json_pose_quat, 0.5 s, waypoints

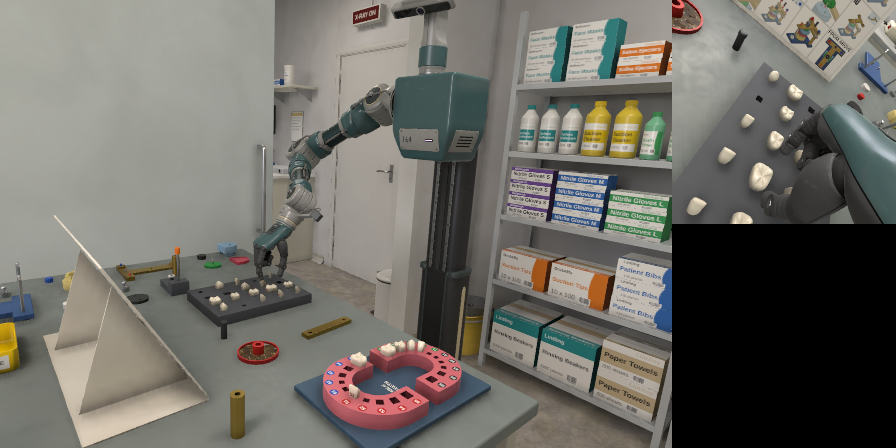R 437 -184 75, 1 1 -100, 100 1 1, 27, tips 15 18 125, 15 76 126, 7 44 74, -10 40 66, -22 39 59. Base. Camera 1006 785 459, -62 -76 -21, -78 62 4
{"arm": {"position": [0.437, -0.184, 0.075], "rotation": [0.001, -0.703, -0.711, -0.007], "gripper": 0.027, "thumb": [0.015, 0.018, 0.125], "index": [0.015, 0.076, 0.126], "middle": [0.007, 0.044, 0.074], "ring": [-0.010, 0.040, 0.066], "little": [-0.022, 0.039, 0.059]}, "base": [0.000, 0.000, 0.000]}

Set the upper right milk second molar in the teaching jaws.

{"arm": {"position": [0.436, -0.182, 0.041], "rotation": [-0.002, -0.703, -0.711, 0.001], "middle": [0.007, 0.044, 0.075], "little": [-0.021, 0.039, 0.060]}}
